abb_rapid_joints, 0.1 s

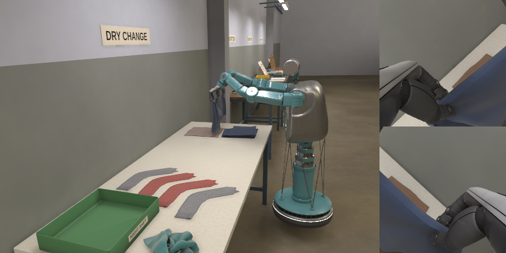R joints 105 3 -59 41 48 -83 31, 715 -94 1097, 0 0 -100, 100 0 0, 3, tips 14 32 125, 22 49 125, 1 50 126. L joints 102 1 -48 42 37 -86 29, 714 89 1097, 0 0 -100, -100 0 0, 4, tips 14 -32 125, 21 -50 126, 3 -52 125. Torso joints 248. Base. Camera 28 2384 1539, 36 -90 -26, -93 -36 -5
T_ROB_R: MoveAbsJ [105.4,3.4,-58.7,41.3,48.4,-83.0,31.1], vmax, fine, tool0;
T_ROB_R: g_MoveTo 3.1;
T_ROB_R: Set_thumb [13.8,31.8,125.1];
T_ROB_R: Set_index [21.8,49.4,125.4];
T_ROB_R: Set_middle [1.4,50.3,125.9];
T_ROB_L: MoveAbsJ [102.1,0.6,-47.8,41.7,37.3,-86.3,29.1], vmax, fine, tool0;
T_ROB_L: g_MoveTo 3.6;
T_ROB_L: Set_thumb [14.4,-32.4,125.2];
T_ROB_L: Set_index [21.0,-50.3,125.6];
T_ROB_L: Set_middle [3.3,-51.5,125.4];
Set_torso [247.7];
Set_base [0.0,0.0,0.0];

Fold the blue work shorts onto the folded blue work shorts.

T_ROB_R: MoveAbsJ [104.1,4.4,-58.8,43.6,48.1,-83.1,32.1], vmax, fine, tool0;
T_ROB_R: g_MoveTo 0.0;
T_ROB_R: Set_thumb [18.1,65.2,111.3];
T_ROB_R: Set_index [18.2,28.1,114.6];
T_ROB_R: Set_middle [4.6,39.6,120.1];
T_ROB_L: MoveAbsJ [100.5,1.4,-47.9,44.2,37.0,-86.7,30.1], vmax, fine, tool0;
T_ROB_L: g_MoveTo 0.0;
T_ROB_L: Set_thumb [18.5,-66.0,111.1];
T_ROB_L: Set_index [18.8,-28.8,115.3];
T_ROB_L: Set_middle [5.2,-41.6,120.5];
Set_base [-0.2,0.0,0.0];
